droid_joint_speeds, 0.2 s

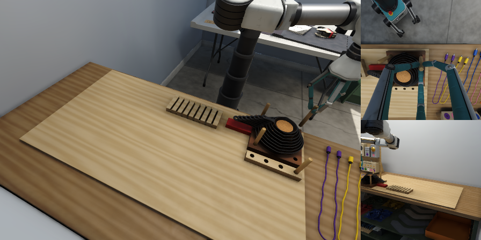R joints 72 23 -82 102 73 -94 53, 547 1 164, 0 0 -100, 91 41 0, 10, tips 0 -10 199, 10 6 199, -10 6 199. Torso joints 485. Base. Camera 916 -596 596, -66 18 -73, 20 98 6

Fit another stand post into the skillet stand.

[-0.04, -0.01, -0.03, -0.04, -0.05, 0.05, -0.02, 1.00, 0.000, 0.000, 0.000, 0.000, 0.000, 0.000, 0.000, 0.000, 0.000, 0.000, 0.000, 0.000, 0.00]
